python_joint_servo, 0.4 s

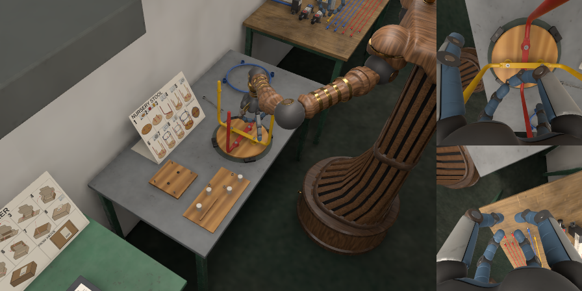R joints 83 87 -83 117 90 -98 98, 539 -486 389, 0 0 -100, 43 -90 0, 40, tips 0 -30 179, 30 0 179, 0 30 179, -29 0 178. L joints 69 89 -111 118 79 -72 -84, 550 367 192, -2 0 -100, 71 70 -1, 6, tips 0 12 163, 122 0 174, -1 -14 163, -121 0 174. Torso joints 378. Base. Camera -42 1617 1579, 35 -55 -75, -84 -54 1
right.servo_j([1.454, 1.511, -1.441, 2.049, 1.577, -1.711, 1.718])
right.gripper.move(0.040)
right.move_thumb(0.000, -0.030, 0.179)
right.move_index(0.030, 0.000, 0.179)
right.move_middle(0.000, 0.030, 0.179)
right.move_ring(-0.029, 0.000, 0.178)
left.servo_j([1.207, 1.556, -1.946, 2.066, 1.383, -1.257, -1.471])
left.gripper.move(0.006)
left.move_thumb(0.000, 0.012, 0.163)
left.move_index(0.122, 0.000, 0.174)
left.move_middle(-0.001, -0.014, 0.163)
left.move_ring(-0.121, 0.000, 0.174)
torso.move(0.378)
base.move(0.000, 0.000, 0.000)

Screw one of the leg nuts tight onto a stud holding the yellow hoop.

right.move_middle(0.000, 0.030, 0.178)
left.servo_j([1.161, 1.488, -2.063, 2.026, 1.258, -1.177, -1.628])
left.gripper.move(0.000)
left.move_thumb(0.000, 0.008, 0.160)
left.move_middle(0.000, -0.009, 0.159)
